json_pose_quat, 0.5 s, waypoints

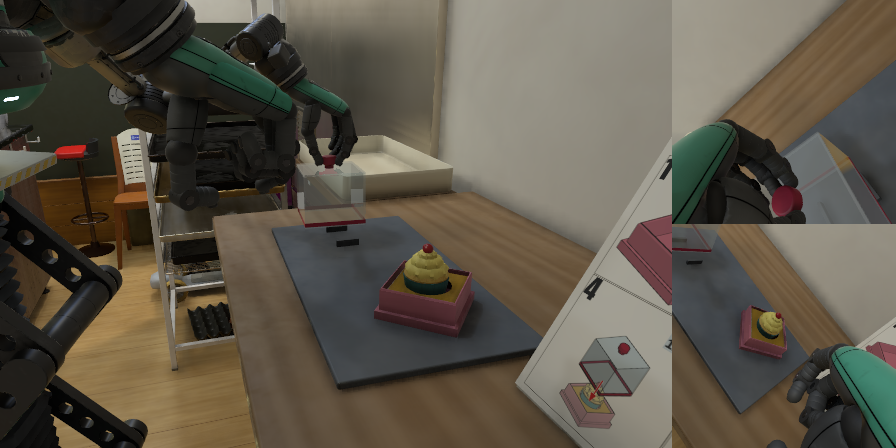R 388 -234 217, 2 2 -100, 80 59 3, 20, tips 17 22 107, 17 72 107, 7 43 74, -10 40 66, -21 39 59. L 482 215 155, 0 0 -100, -99 -14 0, 18, tips 15 -31 124, 22 -63 125, 4 -65 125, -12 -59 122, -27 -61 109. Base. Camera 444 -629 341, 6 94 -34, 100 -6 -1
{"right": {"position": [0.388, -0.234, 0.217], "rotation": [0.005, 0.451, 0.893, 0.015], "gripper": 0.020, "thumb": [0.017, 0.022, 0.107], "index": [0.017, 0.072, 0.107], "middle": [0.007, 0.043, 0.074], "ring": [-0.010, 0.040, 0.066], "little": [-0.021, 0.039, 0.059]}, "left": {"position": [0.482, 0.215, 0.155], "rotation": [0.001, -0.754, 0.656, 0.001], "gripper": 0.018, "thumb": [0.015, -0.031, 0.124], "index": [0.022, -0.063, 0.125], "middle": [0.004, -0.065, 0.125], "ring": [-0.012, -0.059, 0.122], "little": [-0.027, -0.061, 0.109]}, "base": [0.000, 0.000, 0.000]}

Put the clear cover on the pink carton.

{"right": {"position": [0.388, -0.235, 0.217], "middle": [0.007, 0.044, 0.073], "ring": [-0.010, 0.040, 0.065]}, "left": {"position": [0.510, 0.146, 0.228], "rotation": [0.002, -0.669, 0.743, 0.000], "gripper": 0.003, "thumb": [0.016, -0.046, 0.119], "index": [0.020, -0.055, 0.123], "middle": [0.004, -0.059, 0.123], "ring": [-0.012, -0.058, 0.122]}}
